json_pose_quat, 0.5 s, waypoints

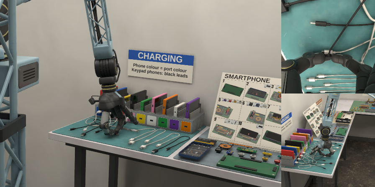R 596 -279 9, -2 -16 -99, 92 -39 5, 12, tips 0 -18 158, 30 126 156, 0 17 161, -30 127 155. Camera -938 -542 495, 97 10 -20, 12 -99 5
{"arm": {"position": [0.596, -0.279, 0.009], "rotation": [0.063, 0.831, 0.550, -0.052], "gripper": 0.012, "thumb": [0.000, -0.018, 0.158], "index": [0.030, 0.126, 0.156], "middle": [0.000, 0.017, 0.161], "ring": [-0.030, 0.127, 0.155]}}

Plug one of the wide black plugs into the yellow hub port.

{"arm": {"position": [0.594, -0.284, 0.013], "rotation": [0.072, 0.830, 0.550, -0.064], "gripper": 0.000, "thumb": [0.000, -0.015, 0.157], "middle": [0.000, 0.012, 0.159], "ring": [-0.030, 0.126, 0.156]}}
